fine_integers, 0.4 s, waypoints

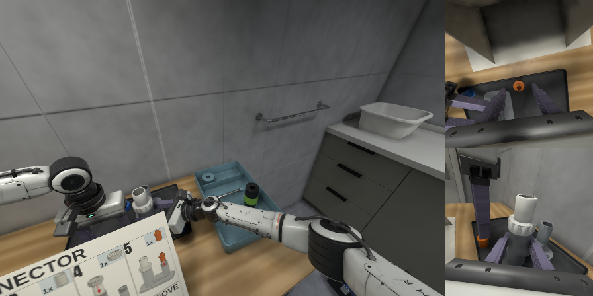R 515 270 75, 16 94 -31, 99 -17 0, 51. L 413 314 85, 0 0 -100, -41 91 0, 71. Base. Camera 160 0 567, 85 0 -53, 0 -100 0
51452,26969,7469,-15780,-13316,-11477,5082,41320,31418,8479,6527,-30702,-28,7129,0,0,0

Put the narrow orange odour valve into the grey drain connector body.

51452,26984,7479,-15792,-13308,-11472,2955,41292,31436,8069,6515,-30713,-27,7129,-6,1,1
